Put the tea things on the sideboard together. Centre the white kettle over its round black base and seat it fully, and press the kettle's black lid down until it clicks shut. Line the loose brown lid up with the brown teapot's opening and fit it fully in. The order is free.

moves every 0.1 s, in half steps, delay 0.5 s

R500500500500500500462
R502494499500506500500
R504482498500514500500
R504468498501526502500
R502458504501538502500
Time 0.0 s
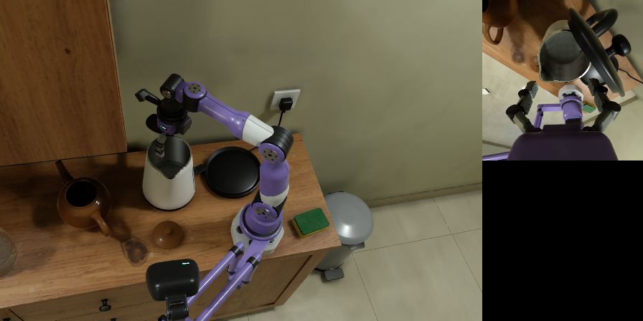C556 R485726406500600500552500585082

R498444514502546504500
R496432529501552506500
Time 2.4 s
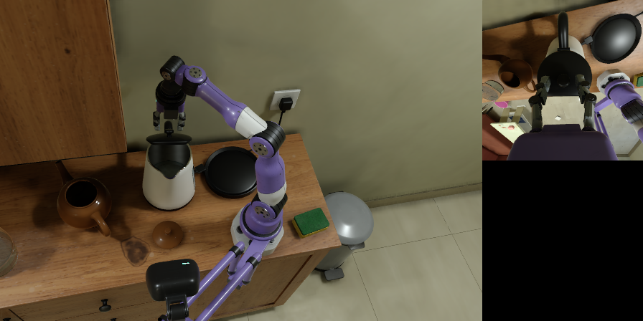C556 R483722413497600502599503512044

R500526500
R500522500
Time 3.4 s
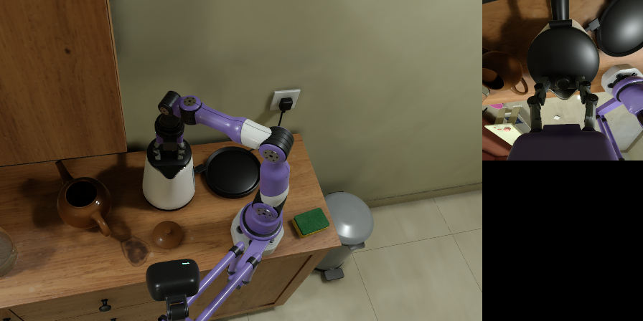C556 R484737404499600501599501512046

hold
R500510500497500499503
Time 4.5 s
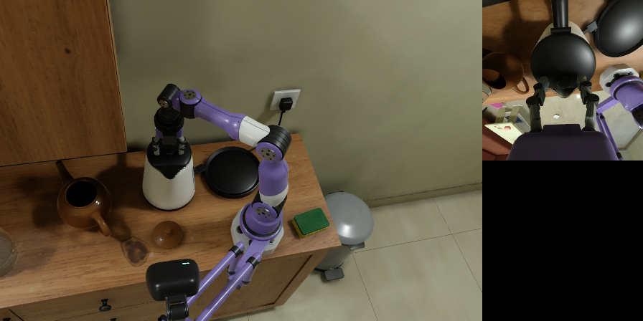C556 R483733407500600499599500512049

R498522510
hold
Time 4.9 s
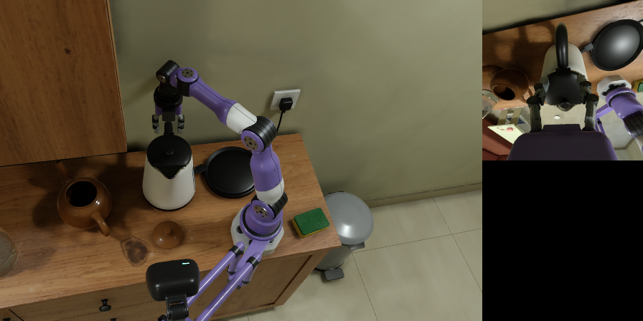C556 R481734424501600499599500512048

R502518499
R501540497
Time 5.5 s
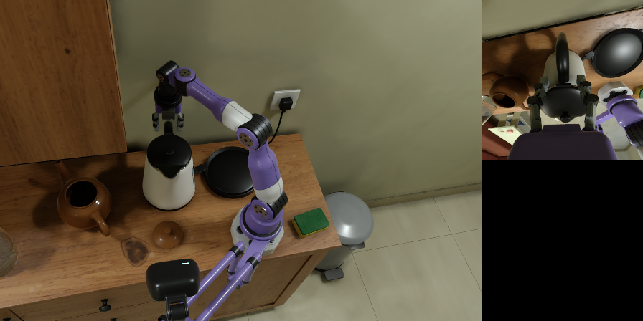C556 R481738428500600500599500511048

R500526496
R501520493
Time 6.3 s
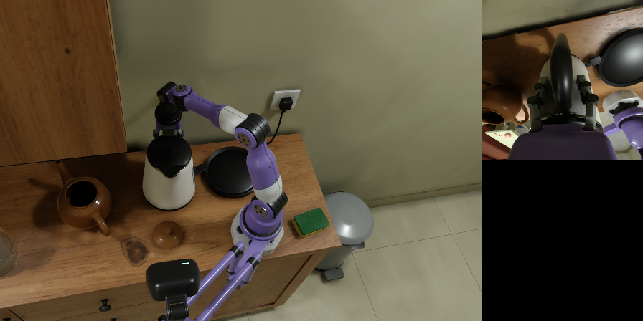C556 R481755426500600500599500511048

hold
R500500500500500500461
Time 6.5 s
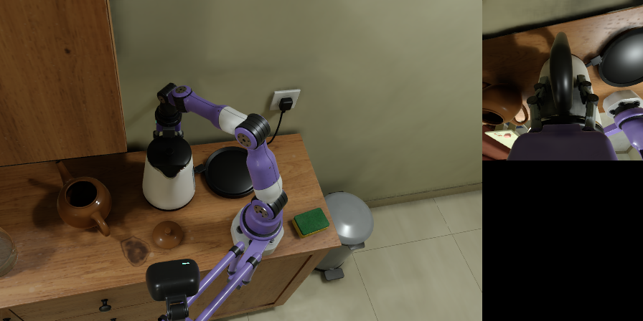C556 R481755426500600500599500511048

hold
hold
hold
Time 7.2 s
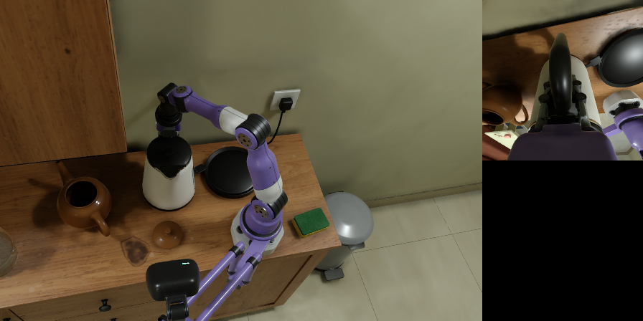C556 R481755426500600500599500511021

R560436518496506500500
R580452524496510502500
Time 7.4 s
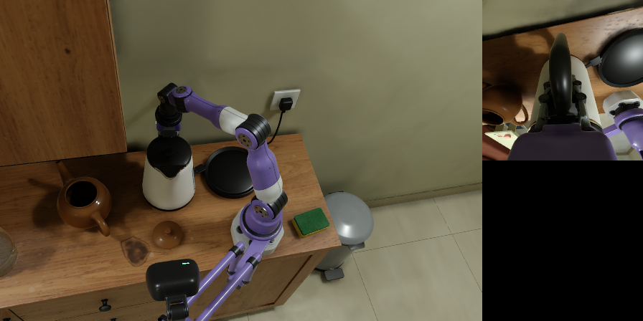C556 R481755426500600501599500511020

R591472528496512502500
R596488530496510500500
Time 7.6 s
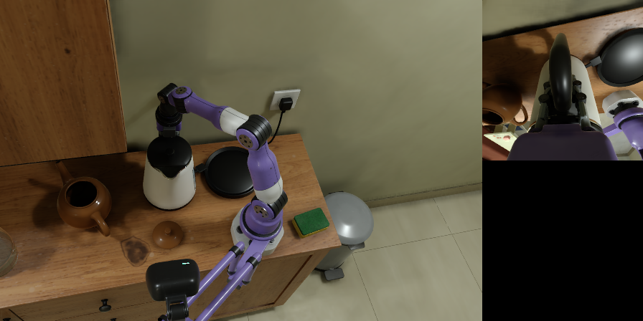C556 R482753426500600502599499512020

R596492530493508499500
R596492530494508501500
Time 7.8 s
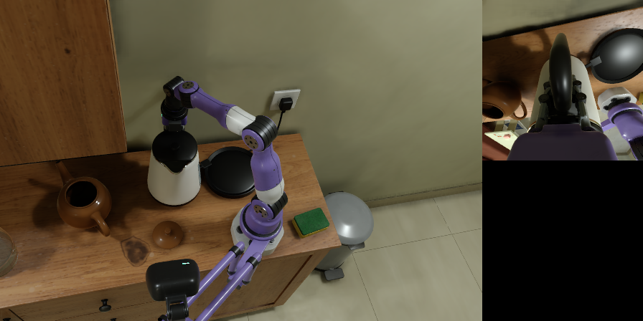C556 R487747427500600502599499511020

R591492530494508501500
R585492531494508501500
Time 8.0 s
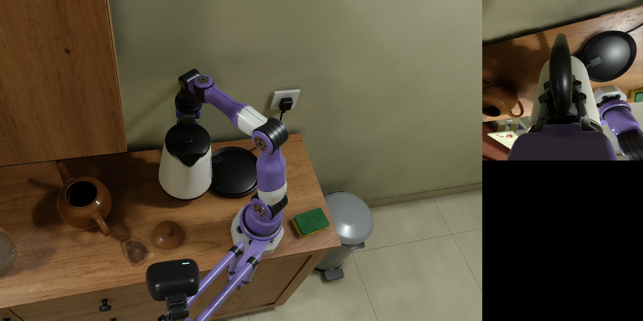C556 R496743431500600503600500507020

R570490527494508501500
R551490520
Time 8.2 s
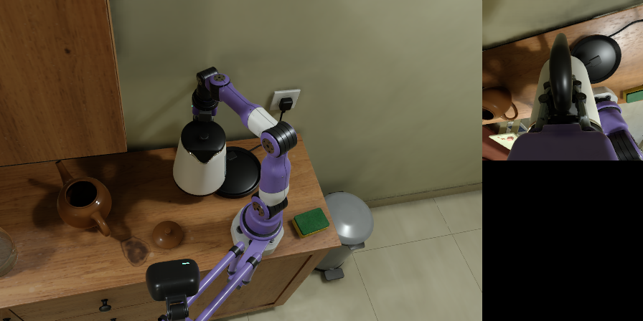C556 R507743434500600503600500504020

R530492512496504500500
hold
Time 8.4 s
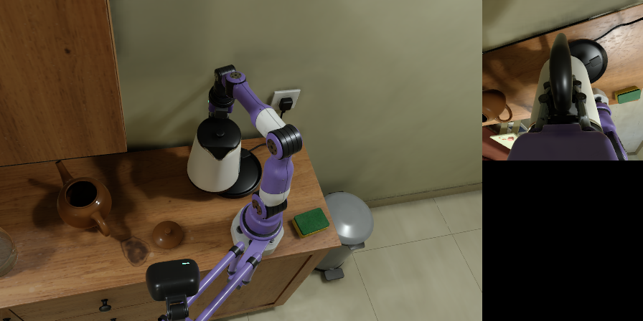C556 R517743437500600503600500502020

hold
hold
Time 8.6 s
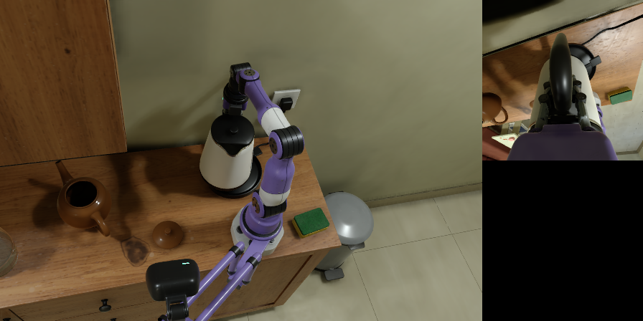C556 R526743441500600502600500500020

R502492499493500499500
hold
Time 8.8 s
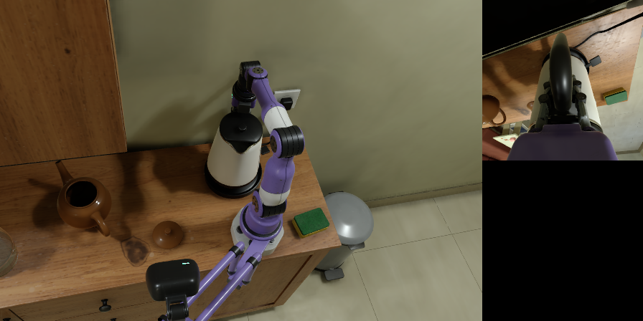C556 R531742443500600502600500499020

R499492498492500502500
hold
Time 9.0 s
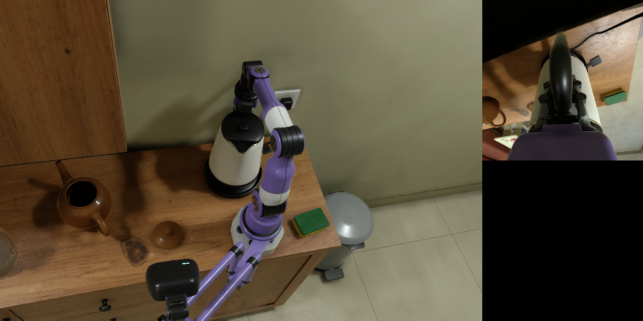C556 R531742443500600502600500498020

hold
hold
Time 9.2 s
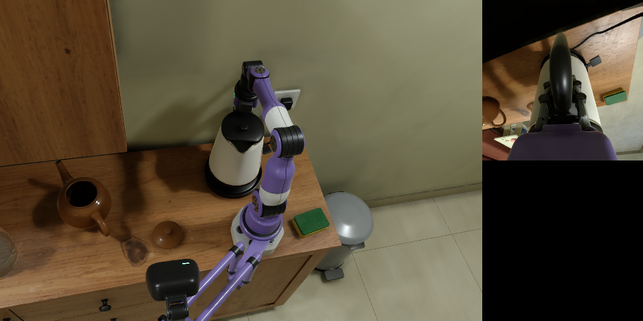C556 R532742443501600502600499498020

R503508496
R507522497
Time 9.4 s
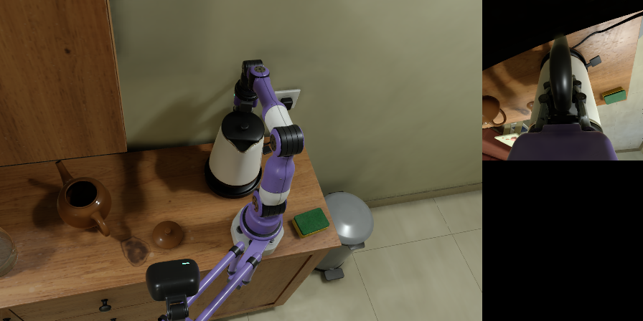C556 R532742443500600501600500498020

R505524496
R498518496
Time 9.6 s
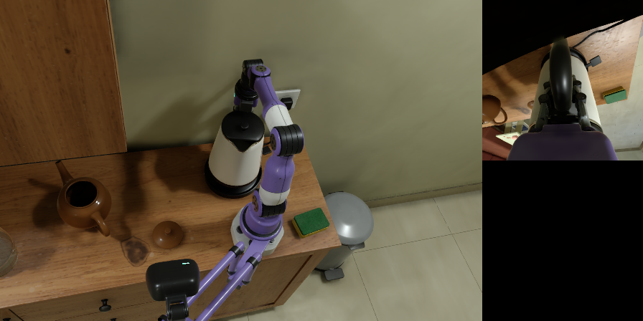C556 R532742443500600500600500498020

R501514497
R502512499
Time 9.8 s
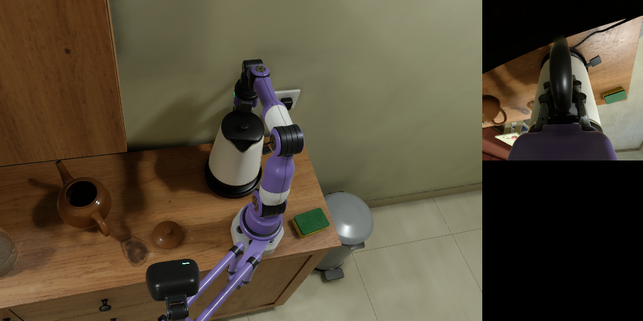C556 R531743443500600500600500498020

R499508498
R501506497496502500500
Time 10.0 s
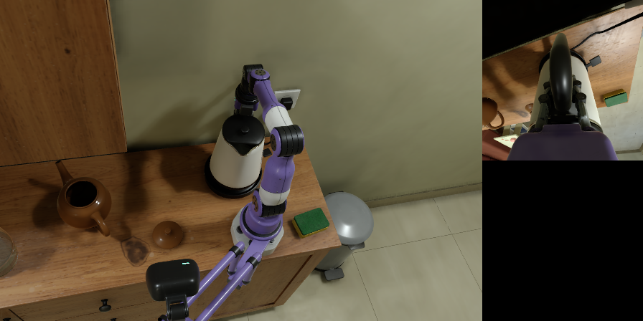C556 R532747443500600501600500498020

hold
hold
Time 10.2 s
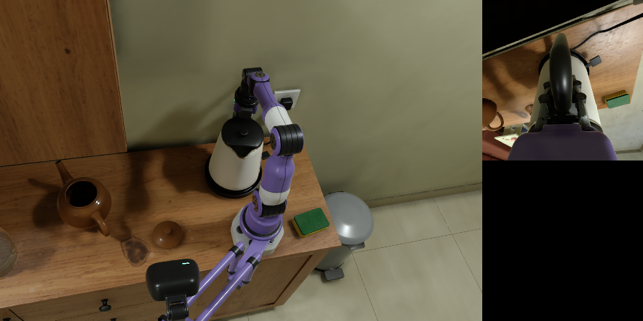C556 R532749443500600501600500498020

R500500496
R501502497500500500536
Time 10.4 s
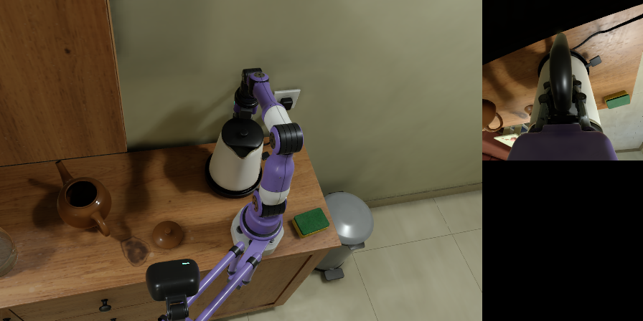C556 R532750443500600500600500498020

hold
R499502498
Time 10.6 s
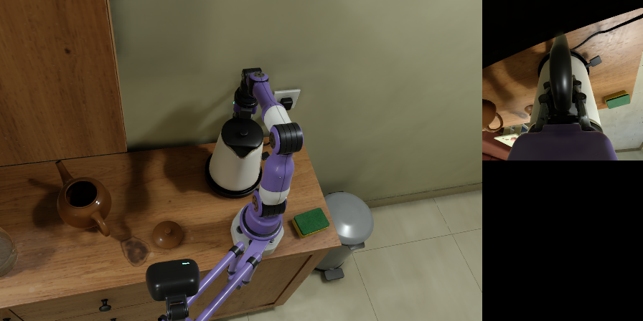C556 R532750443500600500600500497020

hold
hold
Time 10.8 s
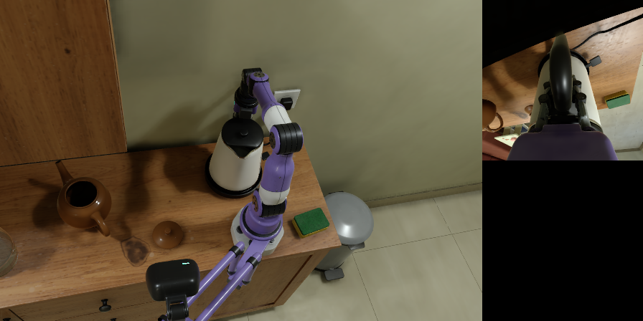C556 R532750443500600500600500497020

hold
R501496502
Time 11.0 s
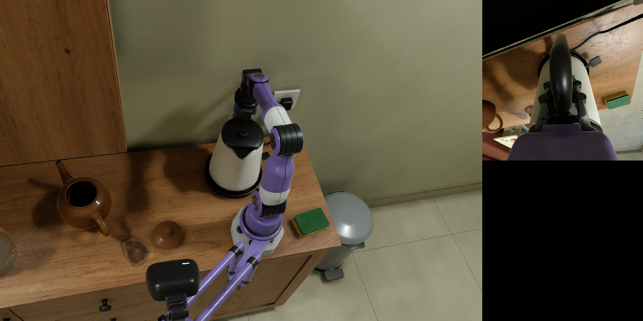C556 R532750443500600501600500497019

R501476506
R501450511
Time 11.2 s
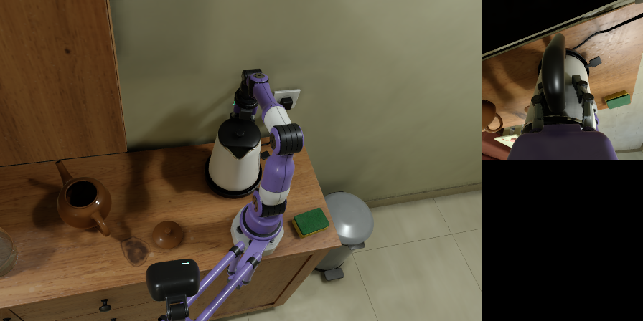C556 R532750443500600500600500497048

R497422508
R490406498501502502486
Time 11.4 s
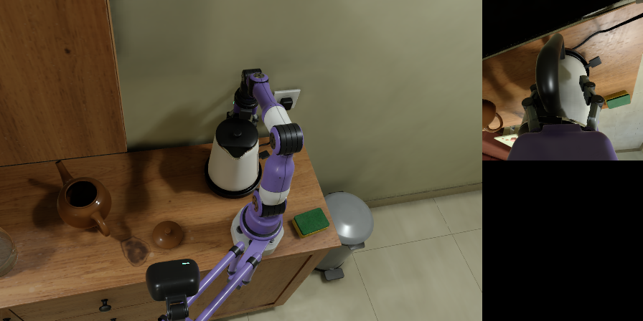C556 R532750443500600500600500497057

R465412472505510502500
R440428447509520505500
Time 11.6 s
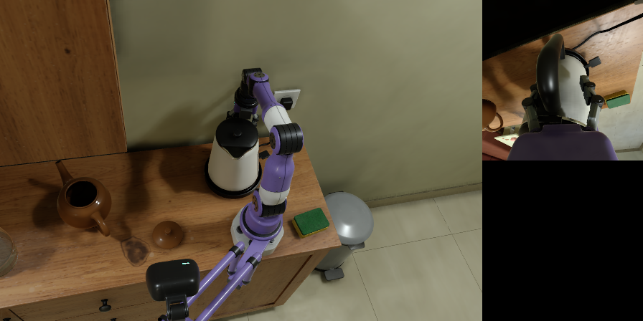C556 R532749443500600500600500497057

R422454428511526508500
R417482418510526511500
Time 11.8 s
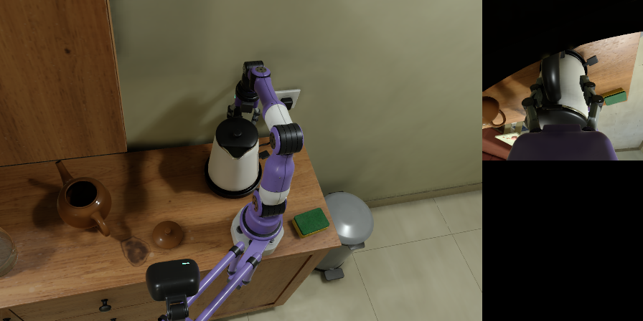C556 R532742444500600500600500497057

R415506409507526514500
R420524405502526519500
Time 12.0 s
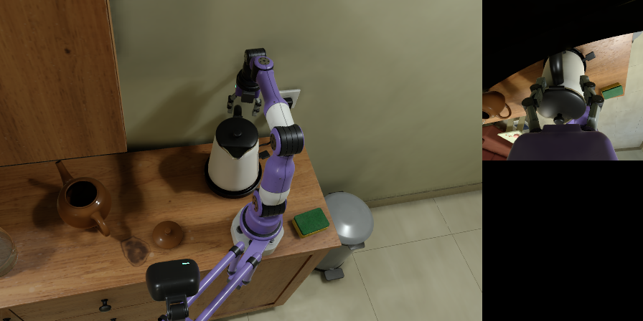C556 R530731443499600501600501496057

R426546404499526521500
R436566406495526522500
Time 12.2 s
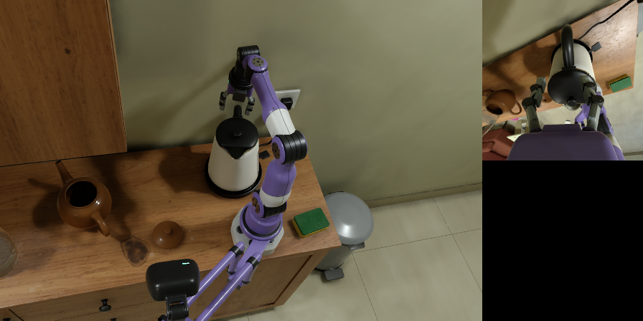C556 R523725437498600505599503487057

R447578412490524525500
R455584415484520527500
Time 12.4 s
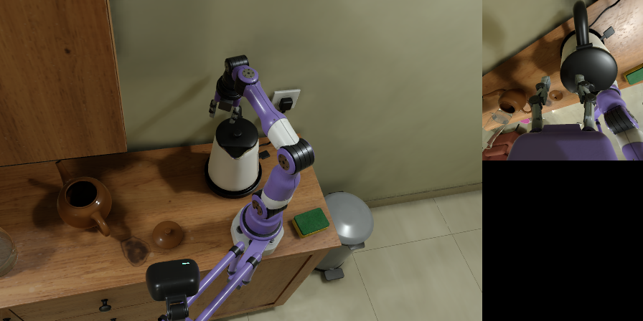C556 R515725428494599510597508478043

R461586417474514530500
R467586416461510530500
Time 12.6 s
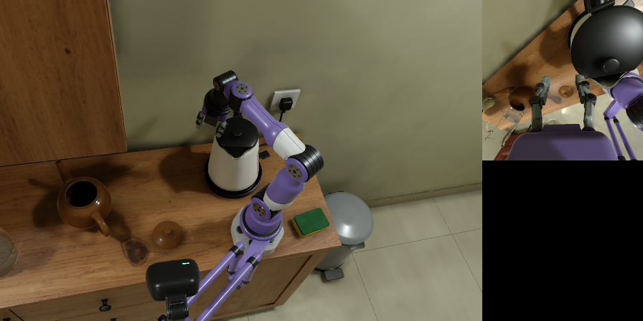C556 R506728418489599512594514468043

R474582417447504523500
R480576421439496516500
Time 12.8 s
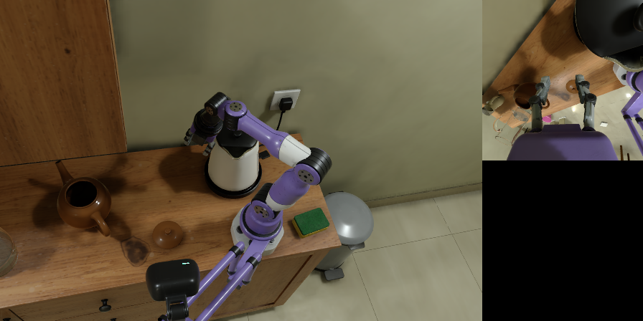C556 R500736408483598512589521459043

R483564431440494508500
R488552442445494501500
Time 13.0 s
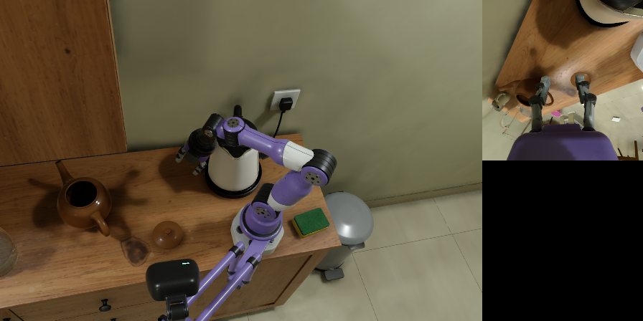C556 R495745399474596508584527452043

R492540460459494497500
R495526476474494497500
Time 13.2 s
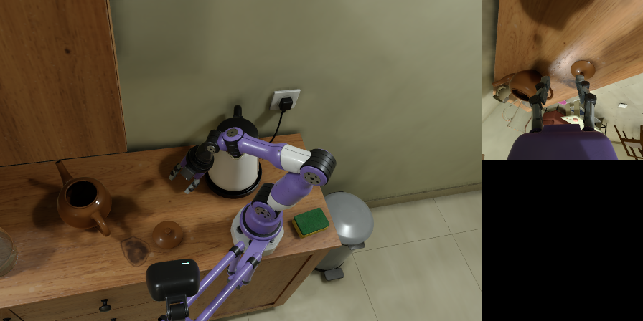C556 R492755390465593494579527445043

R499514487
R500504496496500500500
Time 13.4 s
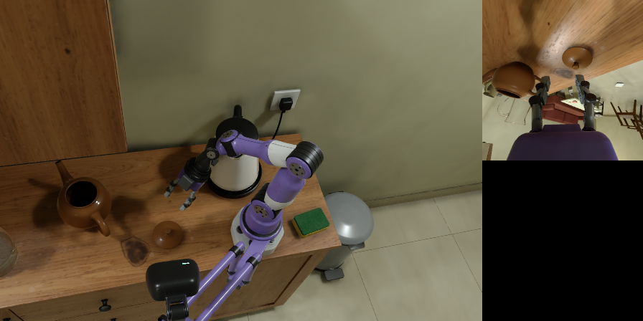C556 R490763382461588472579517442043

hold
hold
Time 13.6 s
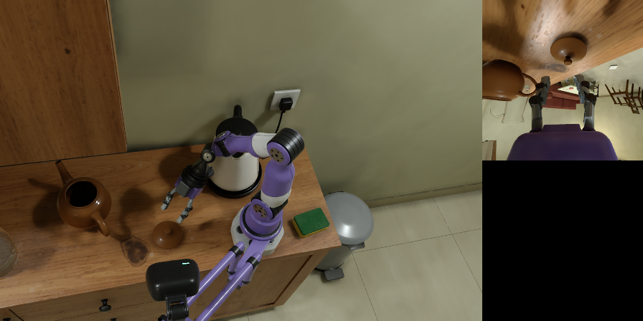C556 R489768377462581456581505441043

R497518495500498500500
R493536490500494500500
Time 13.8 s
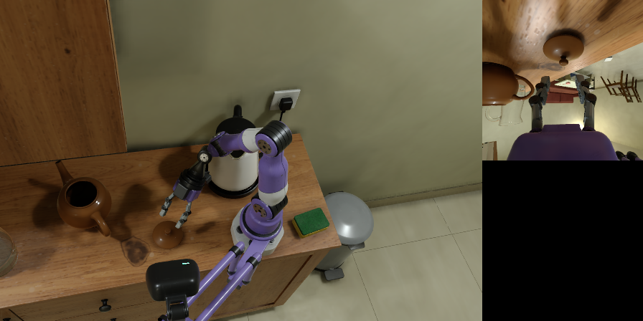C556 R488770375464578449582500443043

R494536487500494500500
R494530492
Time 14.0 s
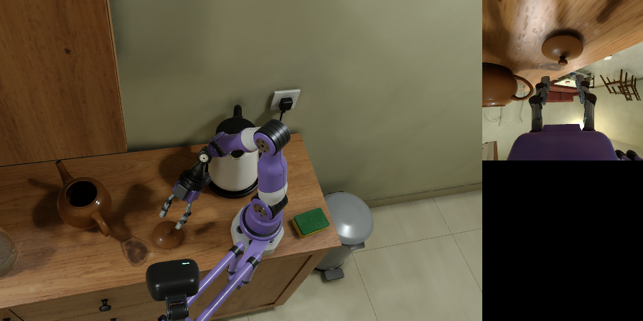C556 R488771374464578448582500443043

R495524494500498500500
R497520495500496500460
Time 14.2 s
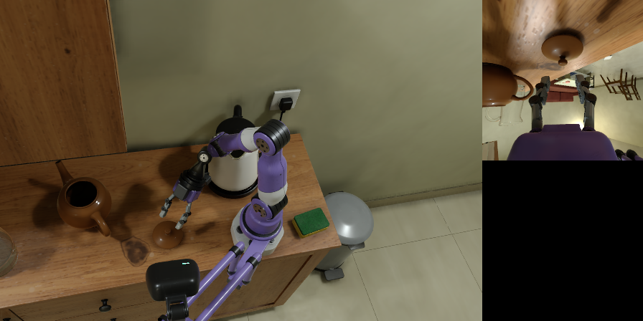C556 R488771374464578448582500443043

R498512496501498502460
R497504499501500502460
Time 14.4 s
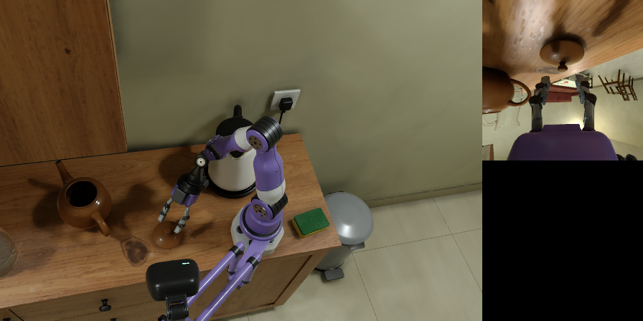C556 R487776373466578447583499445043

R500500500
R501500502500500500460
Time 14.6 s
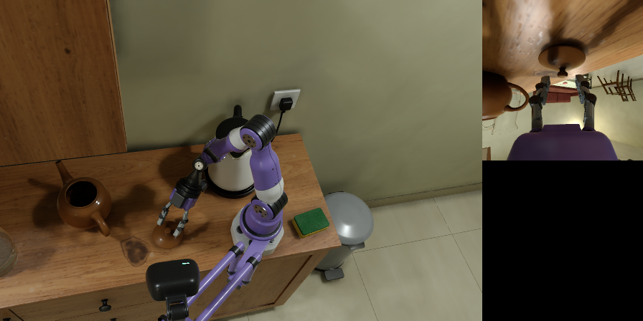C556 R487779372466578447584500446043

hold
R500496500
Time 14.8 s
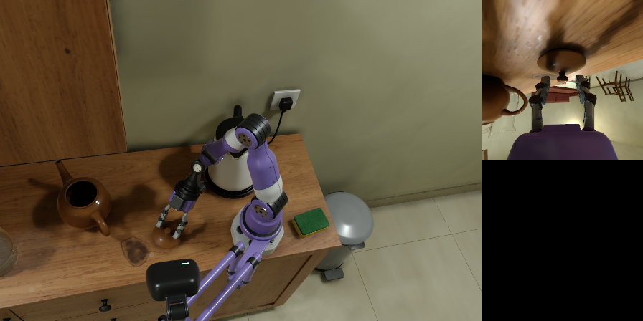C556 R487781371467578446585500447043

R496480502502502499500
R488462503500508500500
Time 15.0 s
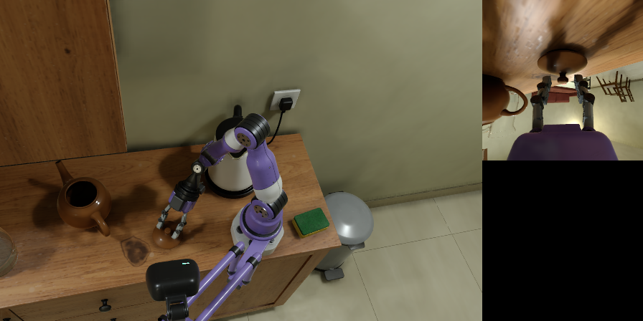C556 R486781371466577447585500447032

R466444507500520500500
R443430511500530500500
